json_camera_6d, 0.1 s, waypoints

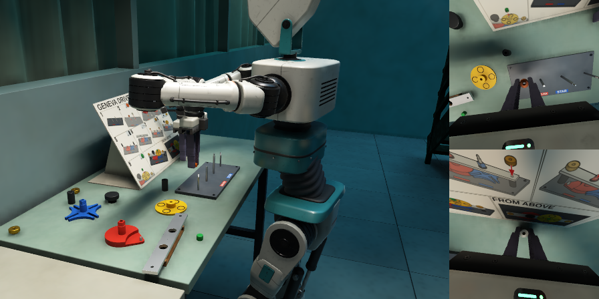R -169 30 1580, -3 95 31, 27 -29 92, 22. L -106 46 1276, -4 95 31, 31 -28 91, 22. Base. Camera 541, 3 -95 -31
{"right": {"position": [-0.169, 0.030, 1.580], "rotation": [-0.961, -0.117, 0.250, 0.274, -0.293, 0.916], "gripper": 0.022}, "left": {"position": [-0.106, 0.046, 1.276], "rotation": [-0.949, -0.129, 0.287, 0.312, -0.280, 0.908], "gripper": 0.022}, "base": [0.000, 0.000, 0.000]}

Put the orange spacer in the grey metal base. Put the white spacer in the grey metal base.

{"right": {"position": [-0.169, 0.030, 1.580], "rotation": [-0.961, -0.116, 0.251, 0.275, -0.298, 0.914], "gripper": 0.001}, "left": {"position": [-0.075, 0.033, 1.309], "rotation": [-0.960, -0.117, 0.256, 0.279, -0.292, 0.915], "gripper": 0.000}, "base": [0.000, 0.000, 0.000]}
